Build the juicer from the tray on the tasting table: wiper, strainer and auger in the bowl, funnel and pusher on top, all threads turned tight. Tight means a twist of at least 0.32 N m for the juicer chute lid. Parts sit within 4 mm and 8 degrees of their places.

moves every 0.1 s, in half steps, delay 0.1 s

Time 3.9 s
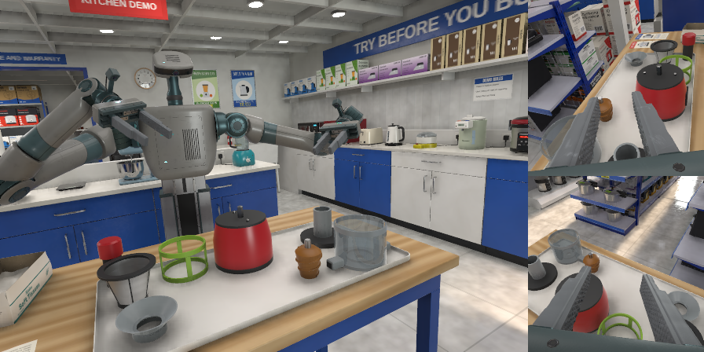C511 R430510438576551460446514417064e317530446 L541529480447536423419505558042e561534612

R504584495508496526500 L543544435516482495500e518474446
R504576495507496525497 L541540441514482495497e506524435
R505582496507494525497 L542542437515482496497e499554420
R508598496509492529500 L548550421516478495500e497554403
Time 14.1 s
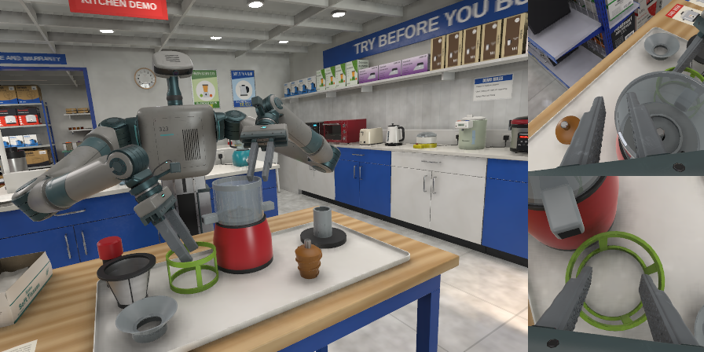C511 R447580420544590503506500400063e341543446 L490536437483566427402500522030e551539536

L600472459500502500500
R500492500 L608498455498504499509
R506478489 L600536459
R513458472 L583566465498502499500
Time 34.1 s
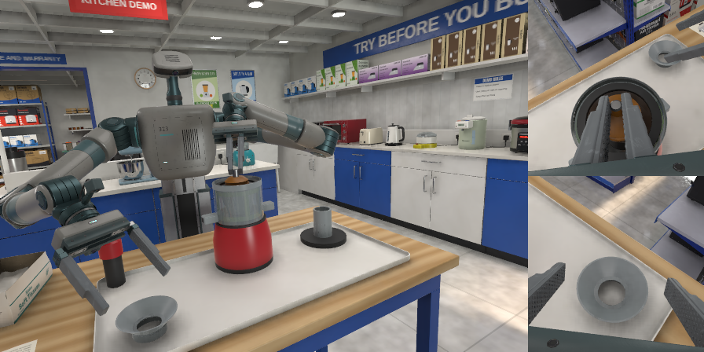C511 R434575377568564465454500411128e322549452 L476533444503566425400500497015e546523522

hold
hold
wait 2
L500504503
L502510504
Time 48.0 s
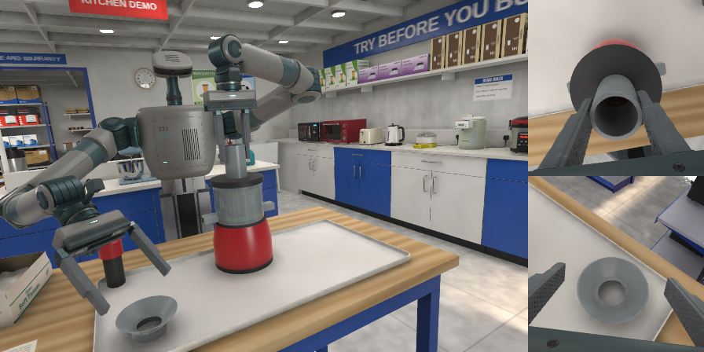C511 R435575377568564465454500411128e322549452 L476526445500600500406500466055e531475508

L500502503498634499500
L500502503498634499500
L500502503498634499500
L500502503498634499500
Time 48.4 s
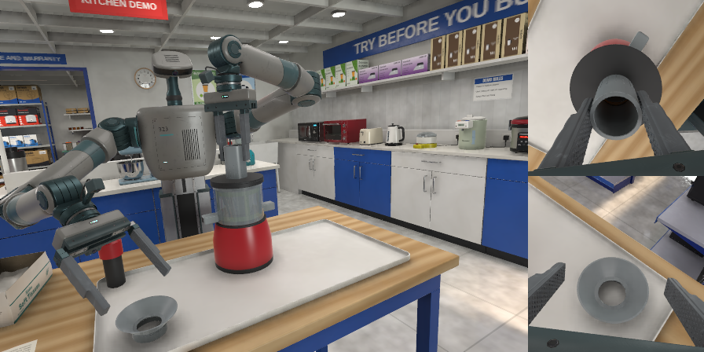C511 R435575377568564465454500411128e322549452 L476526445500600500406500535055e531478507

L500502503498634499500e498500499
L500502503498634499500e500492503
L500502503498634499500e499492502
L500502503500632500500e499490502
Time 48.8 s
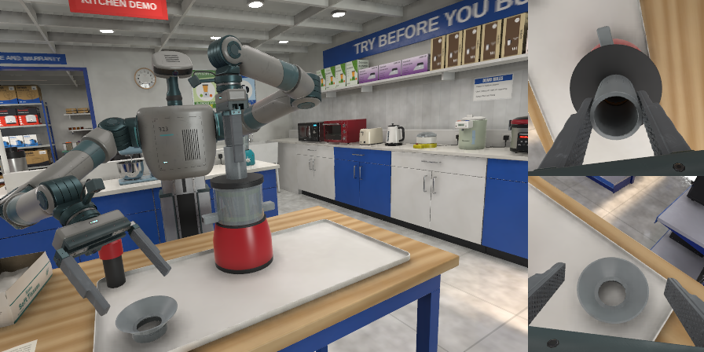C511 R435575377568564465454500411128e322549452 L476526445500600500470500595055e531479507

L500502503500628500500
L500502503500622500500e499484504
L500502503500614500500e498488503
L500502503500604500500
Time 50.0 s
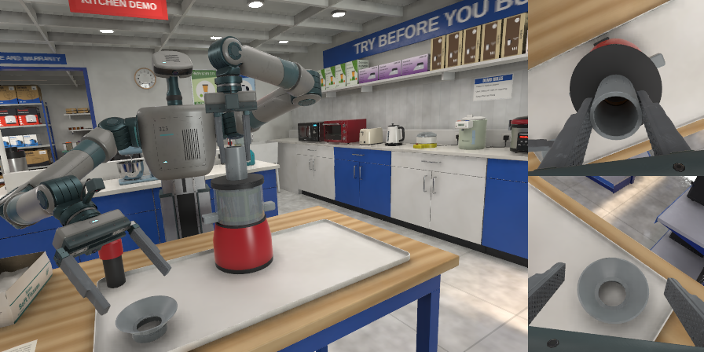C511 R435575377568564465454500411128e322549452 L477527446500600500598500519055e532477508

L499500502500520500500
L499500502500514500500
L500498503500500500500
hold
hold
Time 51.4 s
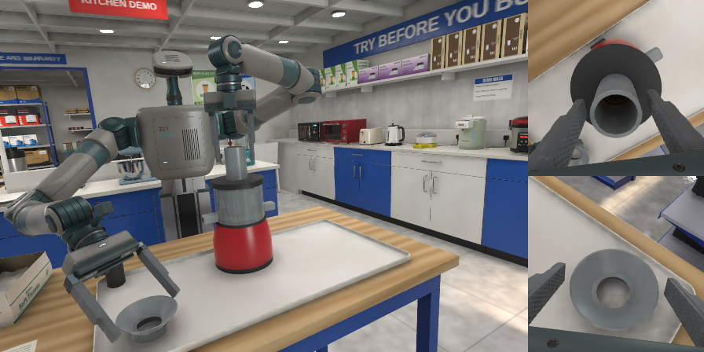C511 R439588375568564465454500411128e327553453 L477525445500600500600500508078e531475508

R502504501500500500460 L499426504496486502500e487436518
R500498503500500500460 L501436506492472504500
R500496503500500500460 L504454508491462506500
R500496503500500500490 L510468510488456506500
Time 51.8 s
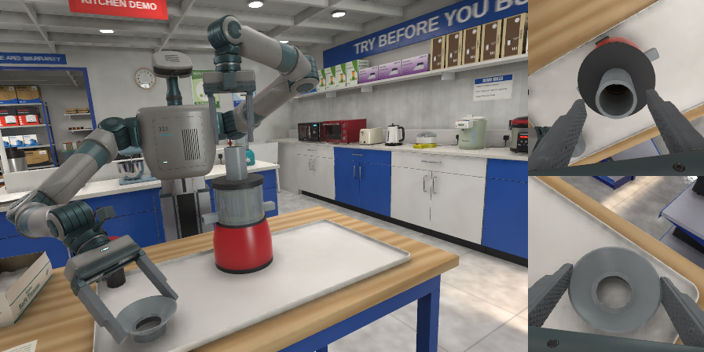C511 R439589374568564465454500411109e328554453 L477514446499600497598501519078e530466511

R502490501500500500490 L515476514488456506500
R500468503498500499490 L517480517490456507500
R500438503 L517484520490456510500
R499404504 L519488521490454510500
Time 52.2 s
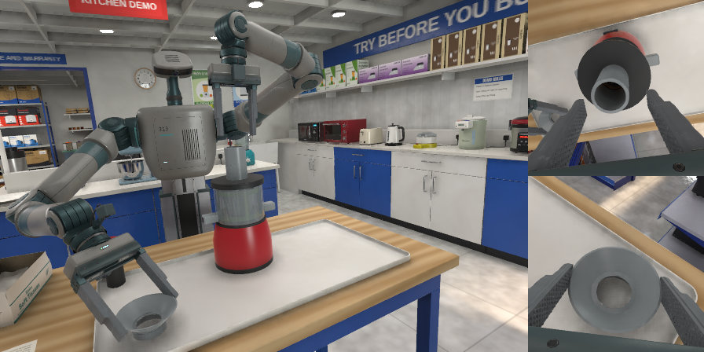C511 R439587374568564465454500411109e328554453 L479510447497599490590507544078e534463517

R500380503500500497500 L521492523489454512500
R502366507498500496500 L522496521489454512500e533500542
R504362511 L523498522490456513500
R512362521498500496500 L522498521490456513500
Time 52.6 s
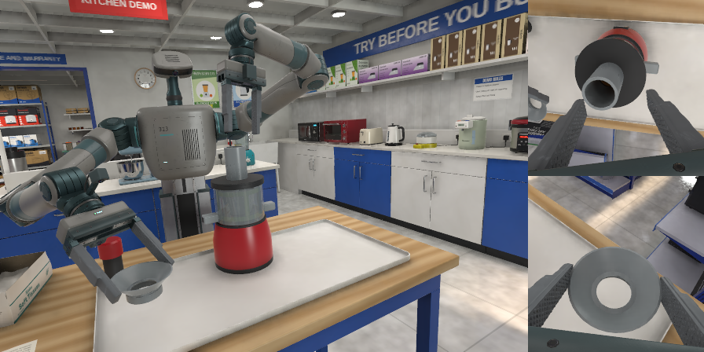C511 R440567375569563464454500411109e327547449 L483509451494598482574516566078e540463524

R516364529498500496500 L521500523492456514500
R522370541498500496500 L521502523492456514500
R526374552498500496500 L521502523493458517500
R535380563498498496500 L521502523493458517500
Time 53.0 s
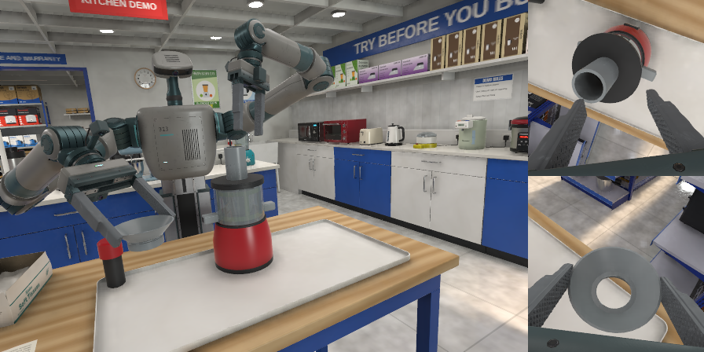C511 R442544380570561463453500412109e327537446 L486509454492597475552525582078e546464532

R539386571498498496500 L521502523493458517500
R544396582 L519504521493456517500
R546406589498500496500 L519504521491458518500e528512546
R552416598498500496500 L519506521493458520500
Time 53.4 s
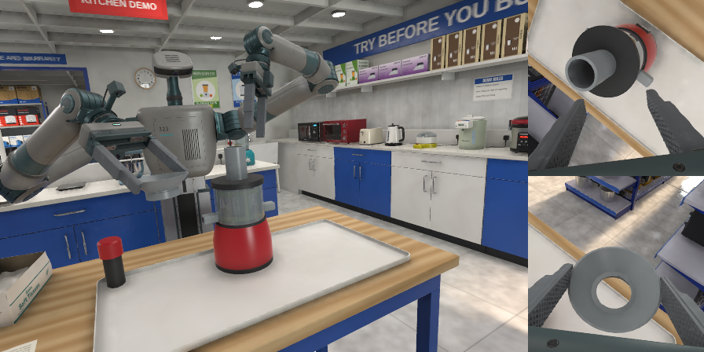C511 R448527390572559463454500411109e331529443 L490510457490595469530533590078e551466540

R554424602498500496500 L521504523493458520500
R556430606498500496500 L519506521493458522500
R558436607 L517506520493458522500
R560442611498498496500 L517506520495460524500
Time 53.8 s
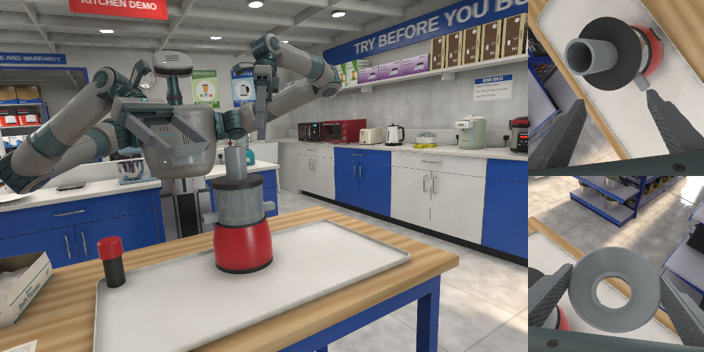C511 R459512409573557461453500412109e338522440 L494511461487591461498539592078e556469549

R560446614498498496500 L517506520495460524500
R559452616 L519506521495460524500
R559460616498500496500 L519506521494460525500
R556482609 L519506521494462525500
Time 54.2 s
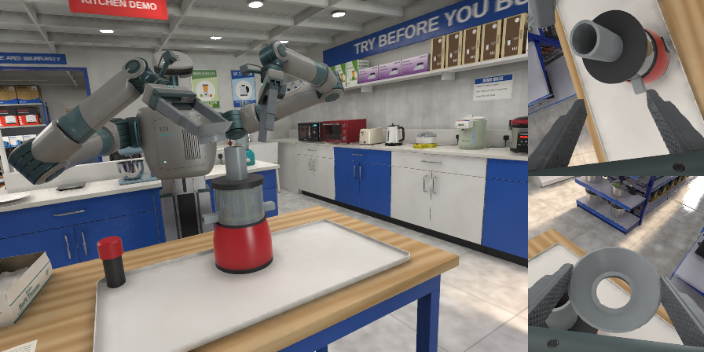C511 R469503429574555461454500411109e351516439 L497513464485588454470540587078e560473557

R550506597500498497500 L517506520495462526500e518522550
R534524568500498497500 L516506519497462528500
R517530537 L516506519497462528500
R503522517 L516506519497464528500
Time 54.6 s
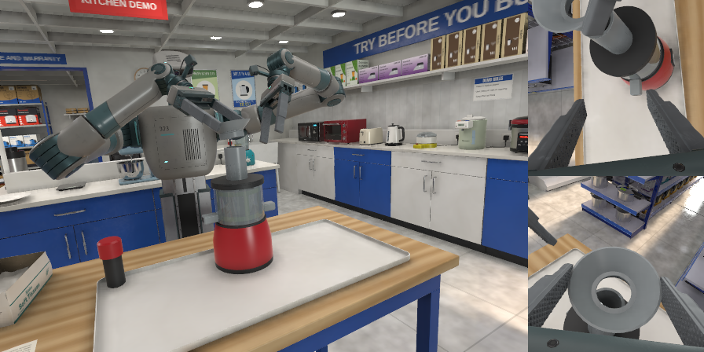C511 R478504444575553461454500411109e363514440 L501514468482583448445535576078e563477566

L516508519496464529500
R496502502 L517506520496464529500
L519506521497464530500
L518506523497466530500
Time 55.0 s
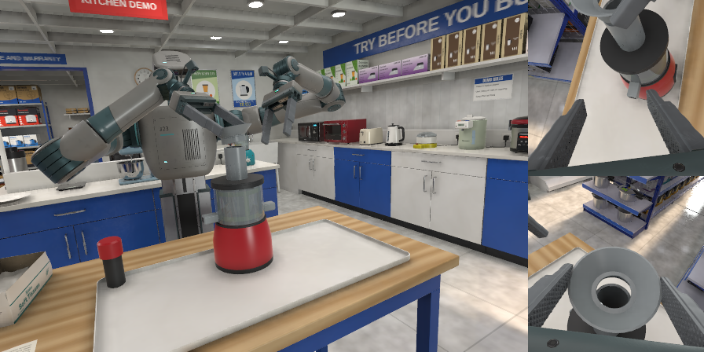C511 R478506445575553461454500411109e364517440 L504515470480579442427527562078e566483575

L517506520496466532500
L516506519497466530500
L514506518497468530500
L511504516499476524500
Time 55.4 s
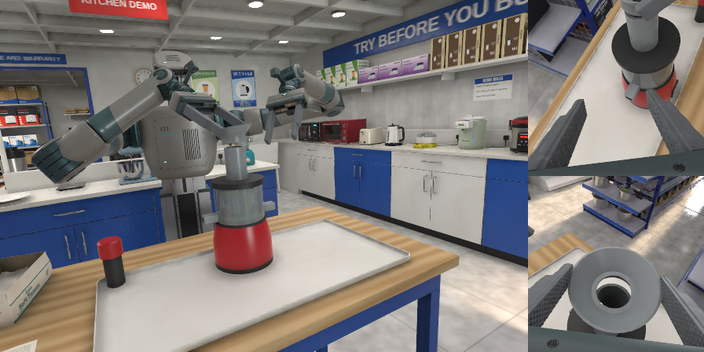C511 R478507445575553461454500411109e363517440 L508517474479574436410511542078e567488585

L506502512500484517500
L504500508500490510500
L501500506500494507500
L499500504499496504500
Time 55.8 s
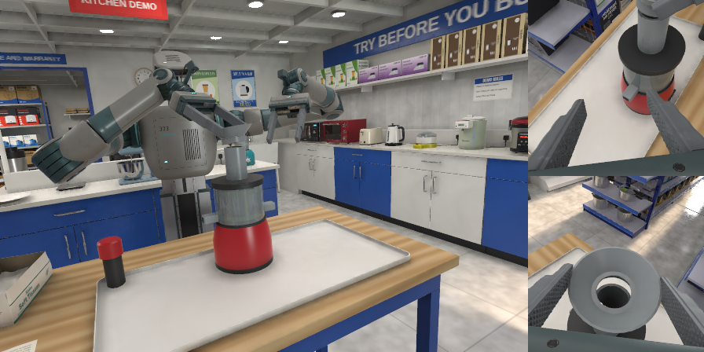C511 R478507445575553461454500411109e363517440 L510518476477571434406501533078e568491590

L498498503
hold
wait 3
R496496502 L494496501
L493496500
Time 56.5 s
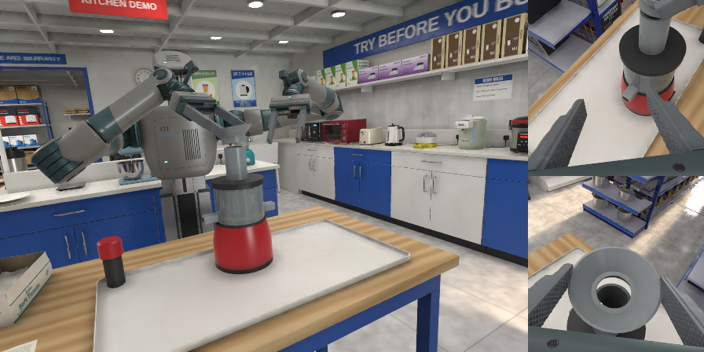C511 R478507445575553461454500411109e363517440 L510518476477571433405500532078e568492591

hold
R494498501
hold
hold
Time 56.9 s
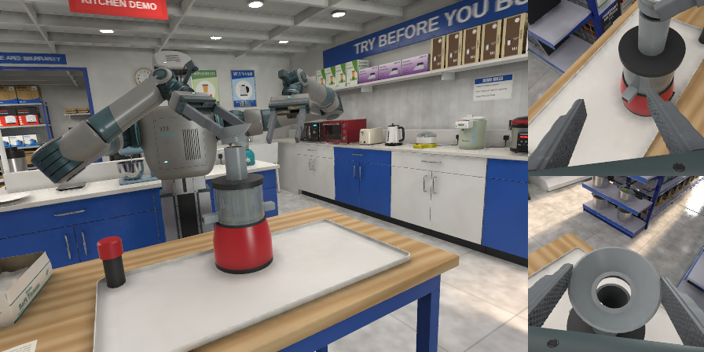C511 R478506445575553461454500411109e363517440 L509518476477571433405500532078e568492591

hold
R498502503
R496506505
R496508505
R496508502
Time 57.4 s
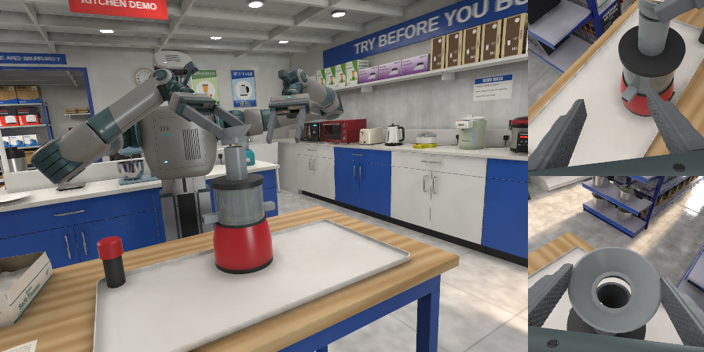C511 R478507445575553461454500411109e363517440 L509518476477571433405500532078e568492591

R497508500
R498506499
R501506498502500501500
R501506498502500504500
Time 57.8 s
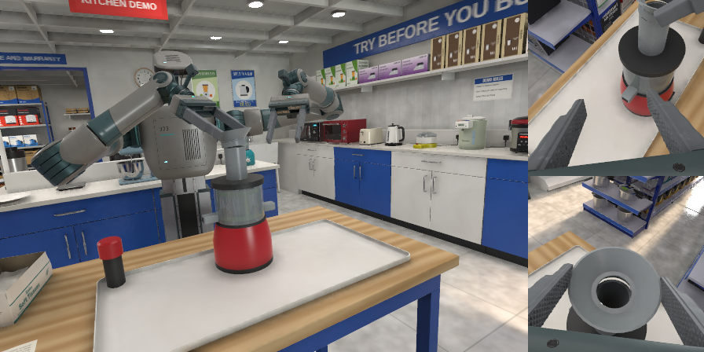C511 R478509445575553461454500411109e363519441 L509518476477571433405500532078e568492591

R502508501504500508500
R500508500506500512500
R500510500508500513500
R500510500506500515500
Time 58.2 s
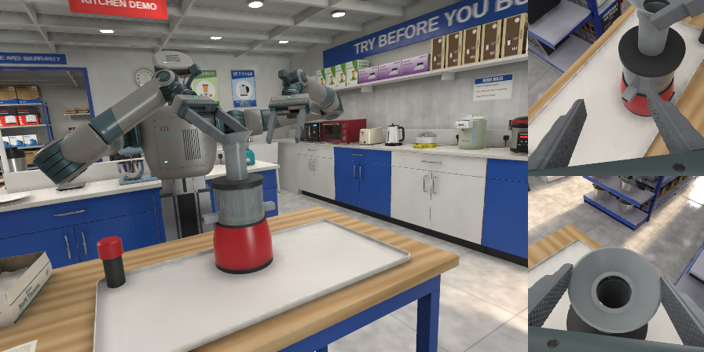C511 R479511444572558463454500411109e364517441 L509518476477571433405500532078e568492591

R499510502506500512500
R499510502504500508500
R499506502502500504500
hold
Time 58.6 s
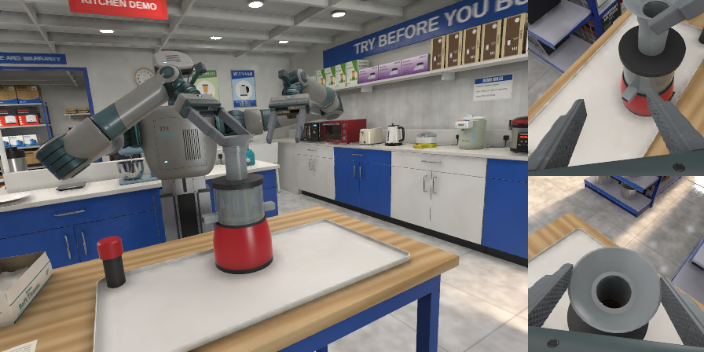C511 R479513444568564465454500411109e367515441 L509518476477571433405500532078e568492591

R496500502
hold
hold
R496500502500500500519
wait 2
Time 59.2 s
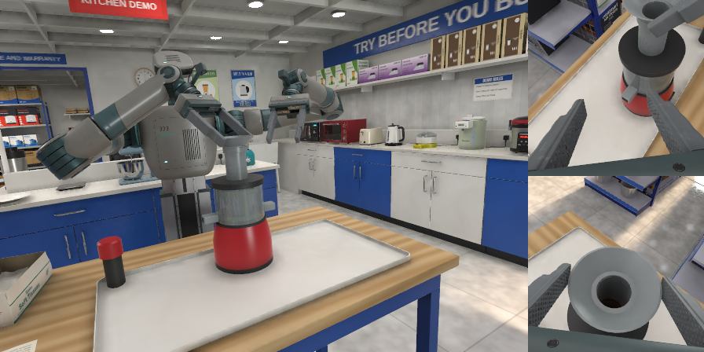C511 R479513444568564465454500411128e367515441 L509518476477571433405500532078e568492591

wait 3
R493488502
R485466506
R472440511502502501494
R452418514
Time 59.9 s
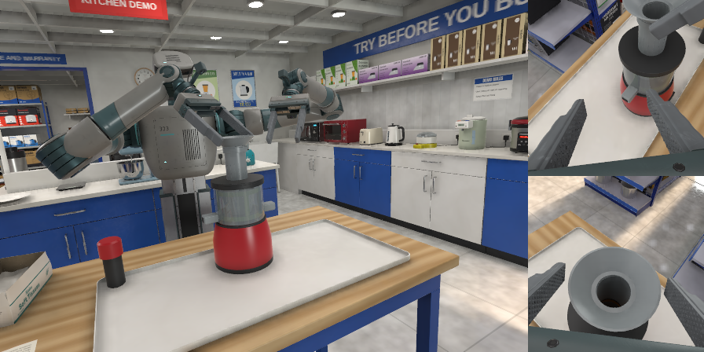C511 R478512445568564465454500411128e367514441 L509518476477571433405500532078e568492591

R427426511502504504483
R401464496502506504500
R385510484502508504488
R383552473504508505500
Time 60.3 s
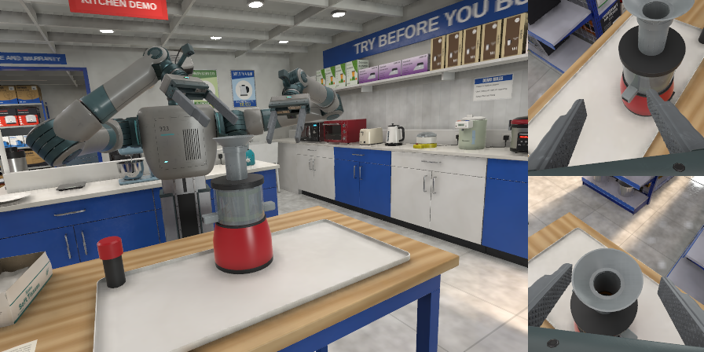C511 R470501446567565464453500412111e361505439 L509518476477571433405500532078e568492591

R387572468504508505490
R392582468504506505500
R394582469504506505491
R393582470504506505500
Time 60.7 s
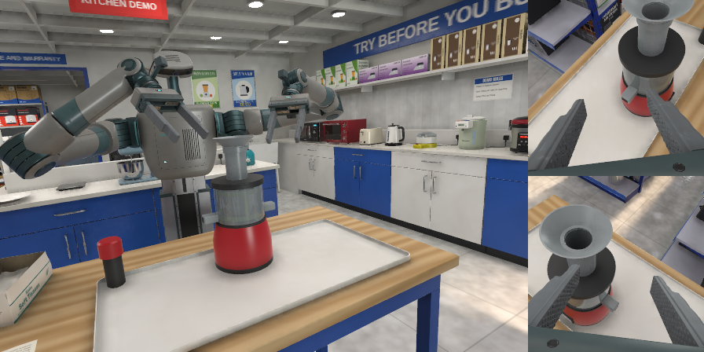C511 R449511441563568462448500414091e343514439 L509518476477571433405500532078e568492591

R393582470504508505500
R394584469502508504500
R394582469502508504500
R394582469502508504500
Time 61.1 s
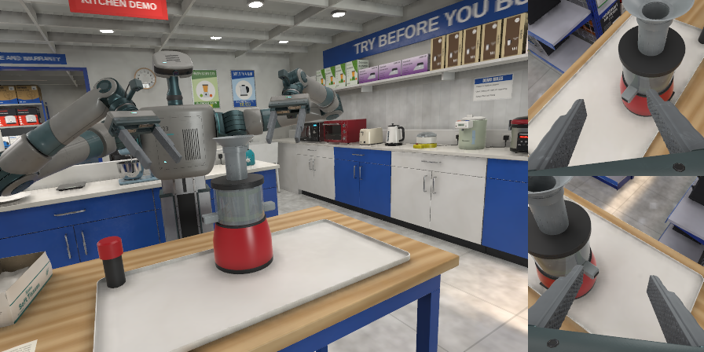C511 R431525435560570461445500417082e322525444 L509518476477571433405500532078e568492591

R394582469504508505500
R392582468504508505500
R394582469502508504500
R395580470502508504500e387516576
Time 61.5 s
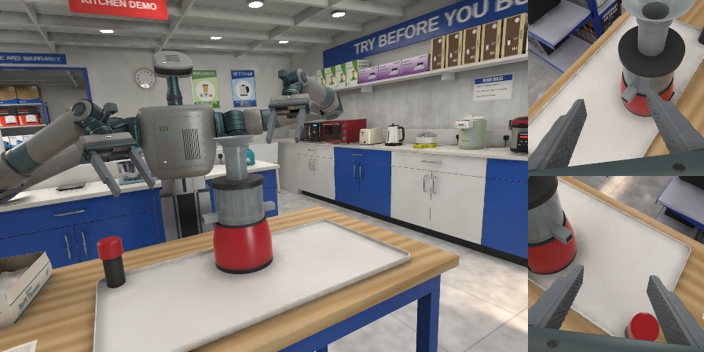C511 R415538430557572459441500419082e301533454 L509518476477571433405500532078e568492591

R410574473502506504500
R434562478
R464544485
R483524493
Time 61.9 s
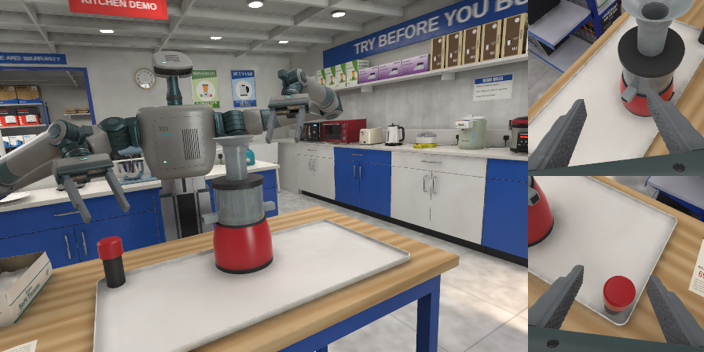C511 R397553424553573458438500421082e284535466 L509517476477571433405500532078e568492591

R497508498500502500500
hold
hold
hold
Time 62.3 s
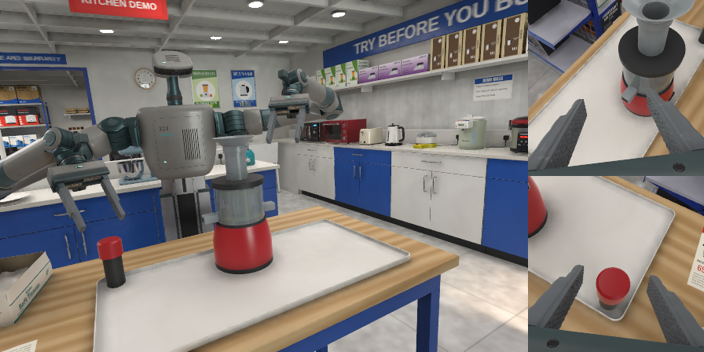C511 R395556423553574458438500422082e282536468 L509518476477571433405500532078e568492591

hold
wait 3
R505518496
R512540491
R520562487
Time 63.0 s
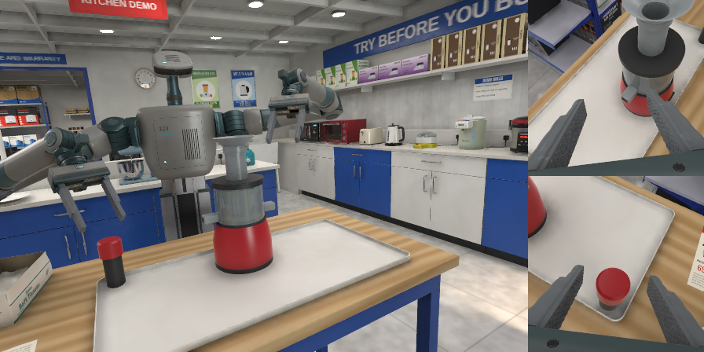C511 R396558422553574458437500422082e282537468 L509518476477571433405500532078e568492591

R521566485
R517554487
R510538493
hold
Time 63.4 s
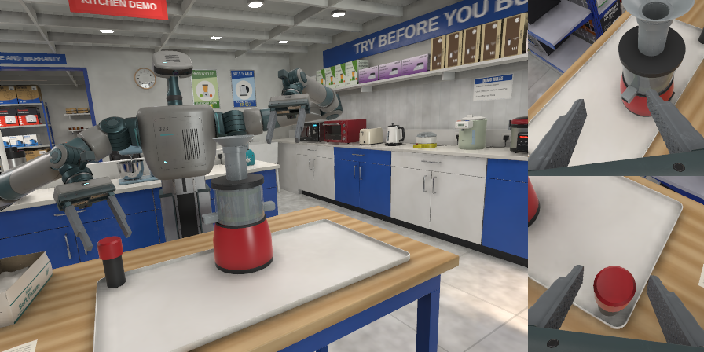C511 R399567420553574458438500422082e284543468 L509518476477571433405500532078e568492591

hold
hold
R499498502
R499498502500500500460
R499498502500500500460
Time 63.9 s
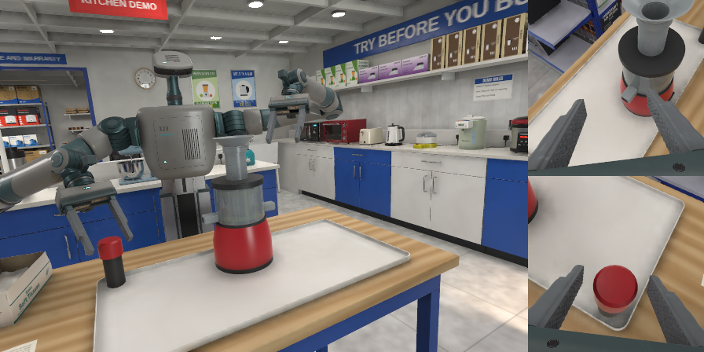C511 R399570419553574458437500422082e285544468 L509518476477571433405500532078e568492591

R499498502500500500460
R499498502500500500490
R499498502500500500490
R499496502500500500490
R499480502
R499454502500498500500
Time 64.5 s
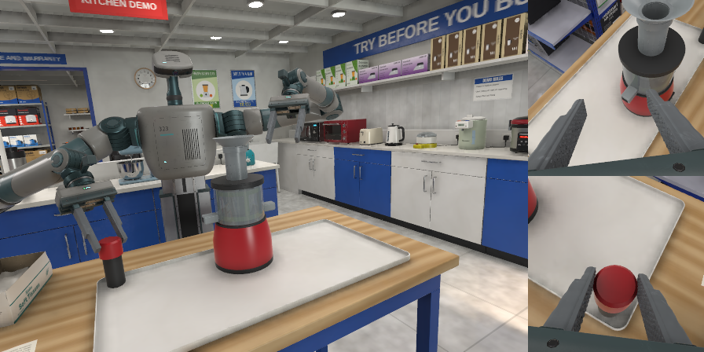C511 R399570419553574458438500422052e285544468 L509518476477571433405500532078e568492591

R499422502
R500392503500494500500
R502372504500494500500
R504362505500492500500e521432458
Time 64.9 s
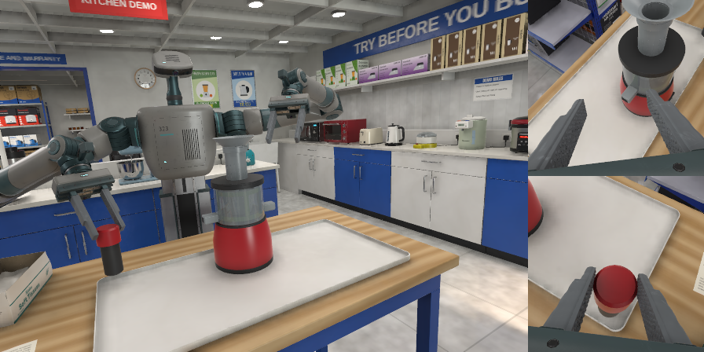C511 R400559419553574459438500421052e286540465 L509518476477571433405500532078e568492591

R508362506500492500500e531428455
R517362507500492500500
R527366510500492500500
R538368513500492500500
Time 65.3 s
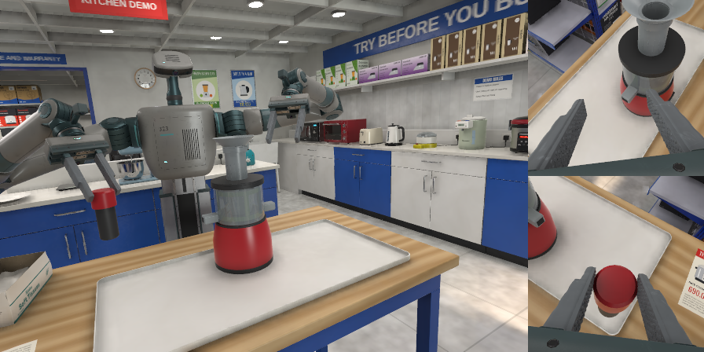C511 R400538420555574461442500419052e291527458 L509518476477571433405500532078e568492591

R550372517498492499500
R561376522498492499500
R573384526498494499500
R583392529500494500500
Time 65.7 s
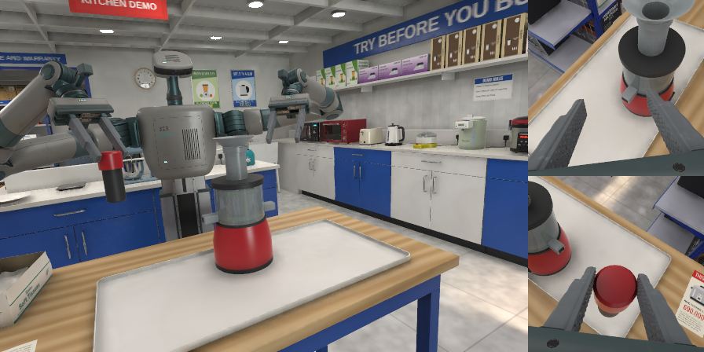C511 R409513422557574464446500416052e304515449 L509518476477571433405500532078e568492591

R592402531500494500500
R601412532498492499500
R607422534498492499500
R610428536498492499500
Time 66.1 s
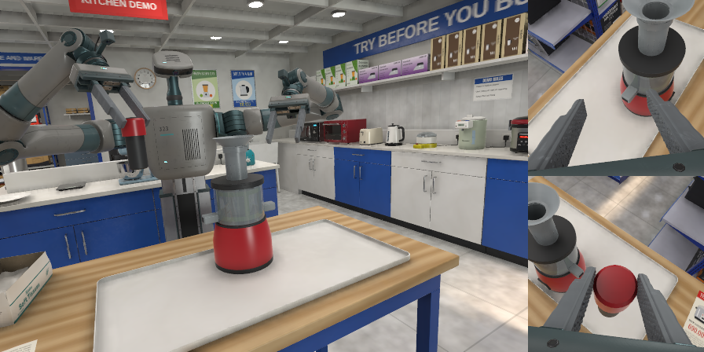C511 R422498426558574466449500414052e322502442 L509518476477571433405500532078e568492591

R613434539498492499500
R616436538498492499500
R617440540498492499500
R620446539500494497500
